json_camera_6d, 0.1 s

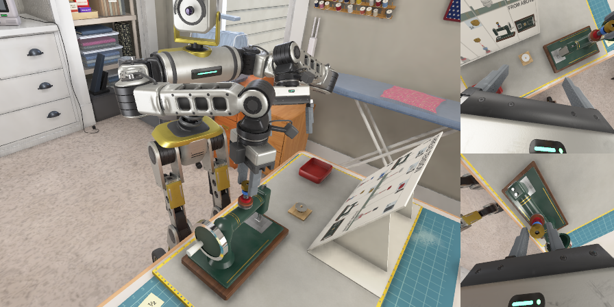R 39 70 670, -5 84 55, 46 51 -73, 36. L 166 -64 824, 6 99 8, -97 7 -22, 110. Base. Camera 1519, 6 -84 -55
{"right": {"position": [0.039, 0.070, 0.670], "rotation": [0.884, -0.213, 0.416, 0.464, 0.506, -0.727], "gripper": 0.036}, "left": {"position": [0.166, -0.064, 0.824], "rotation": [0.221, 0.070, -0.973, -0.974, 0.074, -0.216], "gripper": 0.110}, "base": [0.000, 0.000, 0.000]}

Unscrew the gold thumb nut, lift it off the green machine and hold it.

{"right": {"position": [0.039, 0.071, 0.670], "rotation": [0.998, 0.064, 0.004, -0.032, 0.544, -0.838], "gripper": 0.036}, "left": {"position": [0.166, -0.064, 0.823], "rotation": [0.221, 0.070, -0.973, -0.974, 0.074, -0.216], "gripper": 0.110}, "base": [0.000, 0.000, 0.000]}
